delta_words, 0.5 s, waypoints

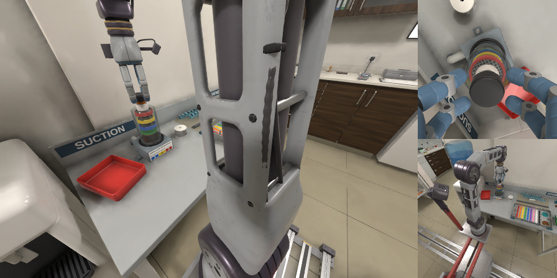R -221 135 442, 0 100 1, 47 1 -88, 43, tips 19 -30 146, 18 29 146, -18 29 146, -18 -29 146. Base. Camera 358, 0 57 82, 100 0 0

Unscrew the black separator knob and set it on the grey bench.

R right 0 cw 53 tipleft 1 close 10t500505501i500494501m500495501r500505501 B500500500
